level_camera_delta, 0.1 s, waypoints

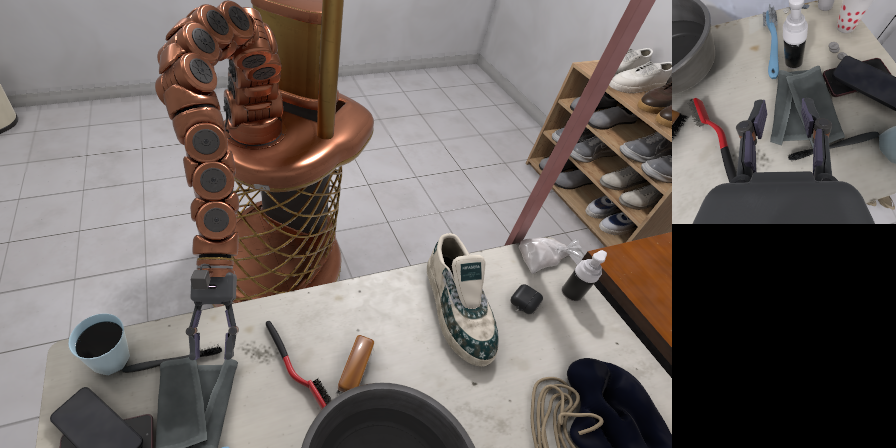R -167 731 378, 4 56 -82, -100 2 -4, 46. Camera 838, 5 72 69, 100 -7 0

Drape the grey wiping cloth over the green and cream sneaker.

R513508488500508501500
